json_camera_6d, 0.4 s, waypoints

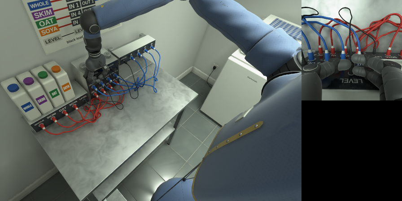R -304 -120 1005, -14 61 78, -71 49 -51, 1, tips 0 -13 158, 15 8 159, -15 13 160. Base. Camera 898, 10 -63 -77
{"arm": {"position": [-0.304, -0.120, 1.005], "rotation": [0.694, 0.624, -0.361, -0.707, 0.494, -0.505], "gripper": 0.001, "thumb": [0.000, -0.013, 0.158], "index": [0.015, 0.008, 0.159], "middle": [-0.015, 0.013, 0.160]}, "base": [0.000, 0.000, 0.000]}

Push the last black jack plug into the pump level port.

{"arm": {"position": [-0.308, -0.124, 1.009], "rotation": [0.728, 0.611, -0.312, -0.668, 0.527, -0.525], "gripper": 0.000, "thumb": [0.000, -0.002, 0.152], "index": [0.015, 0.001, 0.155], "middle": [-0.015, 0.003, 0.155]}, "base": [0.000, 0.000, 0.000]}
